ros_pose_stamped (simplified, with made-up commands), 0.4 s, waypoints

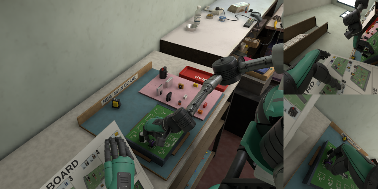R 425 143 70, 7 -4 -100, 100 -2 7, 4, tips 18 33 124, 19 60 125, 6 45 63, -10 43 56, -22 42 50. L 396 363 220, 74 -33 -59, -27 65 -71, 96, tips 15 12 123, 21 -106 124, 4 -106 125, -13 -107 122, -28 -104 102. Base. Camera 106 604 765, 48 -61 -63, -80 -60 -3
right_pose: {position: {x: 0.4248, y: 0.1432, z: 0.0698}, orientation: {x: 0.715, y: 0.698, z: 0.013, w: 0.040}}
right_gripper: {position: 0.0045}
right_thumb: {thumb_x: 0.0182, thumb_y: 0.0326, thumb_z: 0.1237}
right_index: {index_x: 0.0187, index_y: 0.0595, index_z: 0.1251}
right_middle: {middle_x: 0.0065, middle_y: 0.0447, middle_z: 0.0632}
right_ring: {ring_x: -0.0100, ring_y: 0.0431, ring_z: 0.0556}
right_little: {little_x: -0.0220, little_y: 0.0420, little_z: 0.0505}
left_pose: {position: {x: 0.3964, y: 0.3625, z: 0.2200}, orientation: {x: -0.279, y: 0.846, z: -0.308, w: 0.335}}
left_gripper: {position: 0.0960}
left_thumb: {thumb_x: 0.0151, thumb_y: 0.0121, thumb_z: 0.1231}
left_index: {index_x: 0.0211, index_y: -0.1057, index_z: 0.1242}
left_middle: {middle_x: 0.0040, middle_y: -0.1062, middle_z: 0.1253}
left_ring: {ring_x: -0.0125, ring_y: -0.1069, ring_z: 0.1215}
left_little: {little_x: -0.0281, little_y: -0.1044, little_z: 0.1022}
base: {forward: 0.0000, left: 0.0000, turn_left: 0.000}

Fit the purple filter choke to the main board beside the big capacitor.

right_pose: {position: {x: 0.4249, y: 0.1433, z: 0.0631}, orientation: {x: 0.715, y: 0.697, z: 0.013, w: 0.039}}
right_gripper: {position: 0.0000}
right_thumb: {thumb_x: 0.0222, thumb_y: 0.0586, thumb_z: 0.1127}
right_index: {index_x: 0.0207, index_y: 0.0345, index_z: 0.1131}
right_ring: {ring_x: -0.0104, ring_y: 0.0425, ring_z: 0.0559}
right_little: {little_x: -0.0213, little_y: 0.0412, little_z: 0.0511}
left_pose: {position: {x: 0.3965, y: 0.3625, z: 0.2192}, orientation: {x: -0.276, y: 0.847, z: -0.308, w: 0.334}}
base: {forward: 0.0002, left: -0.0001, turn_left: 0.000}
